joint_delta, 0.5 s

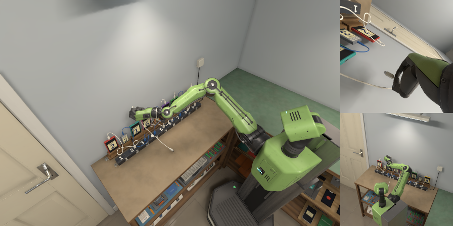R joints -21 121 94 -40 41, 599 -612 311, 38 -92 -5, 92 38 5, 0, tips 17 38 107, 19 52 109, 7 44 64, -10 43 56. Torso joints 585. Base. Camera 690 167 1041, -28 -64 -72, -91 42 -3

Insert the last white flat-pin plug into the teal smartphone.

R503499500501498501t504522485i505480483m500500501r500500500 T448 B500500500
